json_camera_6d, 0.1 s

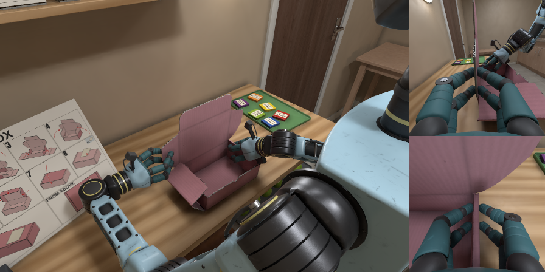R 110 50 934, -51 12 85, 77 -38 51, 6, tips 19 -12 131, 19 10 130, -19 10 131, -19 -17 130. L -106 65 779, 76 -39 52, 65 55 -52, 0, tips 19 5 131, 19 -8 131, -19 -6 131, -19 7 130. Base. Camera 659, 1 -79 -61
{"right": {"position": [0.110, 0.050, 0.934], "rotation": [-0.379, -0.920, -0.102, 0.773, -0.375, 0.511], "gripper": 0.006, "thumb": [0.019, -0.012, 0.131], "index": [0.019, 0.010, 0.130], "middle": [-0.019, 0.010, 0.131], "ring": [-0.019, -0.017, 0.130]}, "left": {"position": [-0.106, 0.065, 0.779], "rotation": [0.083, -0.734, -0.674, 0.649, 0.553, -0.523], "gripper": 0.000, "thumb": [0.019, 0.005, 0.131], "index": [0.019, -0.008, 0.131], "middle": [-0.019, -0.006, 0.131], "ring": [-0.019, 0.007, 0.130]}, "base": [0.000, 0.000, 0.000]}

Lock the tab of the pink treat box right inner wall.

{"right": {"position": [0.110, 0.050, 0.935], "rotation": [-0.378, -0.920, -0.101, 0.774, -0.374, 0.511], "gripper": 0.000, "thumb": [0.019, 0.000, 0.126], "index": [0.019, -0.004, 0.124], "middle": [-0.019, -0.003, 0.124], "ring": [-0.019, -0.003, 0.125]}, "left": {"position": [-0.106, 0.067, 0.781], "rotation": [0.086, -0.738, -0.670, 0.648, 0.552, -0.524], "gripper": 0.000, "thumb": [0.019, -0.009, 0.125], "index": [0.019, 0.018, 0.116], "middle": [-0.019, 0.016, 0.118], "ring": [-0.019, -0.015, 0.117]}, "base": [0.000, 0.000, 0.000]}
